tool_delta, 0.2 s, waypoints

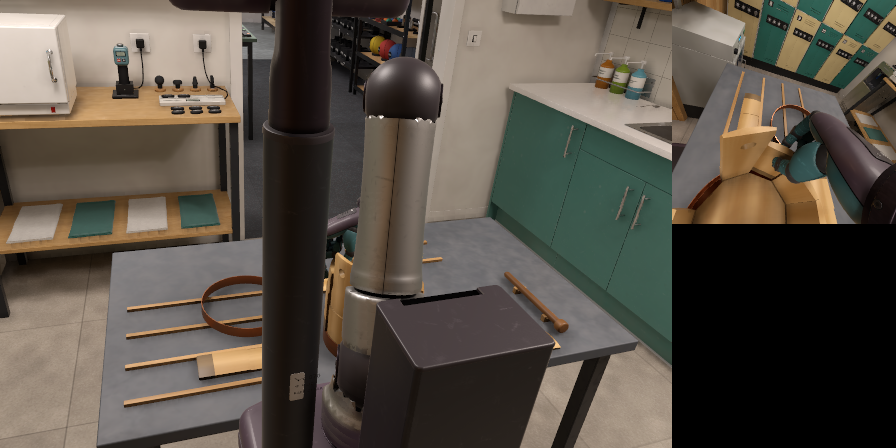R 33 575 881, -5 97 -23, -100 -3 6, 1, tips 17 36 125, 16 59 126, 7 45 65, -10 42 58, -22 41 53. Base. Camera 729, 3 47 88, 100 -7 0

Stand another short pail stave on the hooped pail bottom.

R498499512500500500499t499506498i501494498m500500500r501499501l501500500 B500500500
